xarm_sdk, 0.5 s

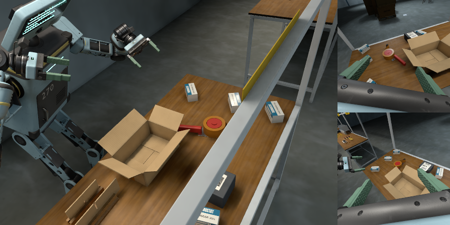R 405 -209 506, 76 50 -42, 56 -83 3, 110. L 542 206 322, 78 -46 -42, -61 -71 -35, 110. Base. Camera 1013 -883 967, -27 71 -65, 96 27 -10
right.set_servo_cartesian([405.5, -209.0, 505.9, 175.5, -65.1, 38.4])
right.set_gripper_position(850)
left.set_servo_cartesian([542.4, 205.8, 321.7, -139.9, -56.9, -75.9])
left.set_gripper_position(850)
base.move(0.0, 0.0, 0.0)

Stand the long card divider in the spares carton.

right.set_servo_cartesian([404.9, -208.0, 506.4, 175.4, -65.2, 38.5])
left.set_servo_cartesian([542.1, 206.7, 321.9, -139.9, -56.9, -75.9])
base.move(-17.8, -60.9, 1.8)
